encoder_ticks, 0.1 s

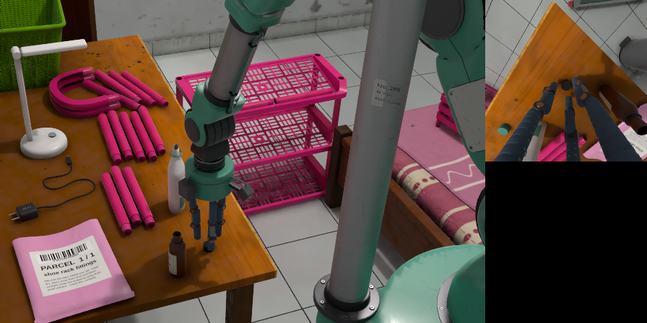R joints -61 40 42 76 0 22 -66, 360 600 41, 0 -1 -100, -80 -60 1, 37. Torso joints 167. Camera -724 90 1131, 75 30 -59, 40 -91 4
1352,2502,2524,2917,2045,2303,1301,37,167

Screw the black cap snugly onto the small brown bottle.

1352,2523,2528,2903,2045,2289,1301,38,167
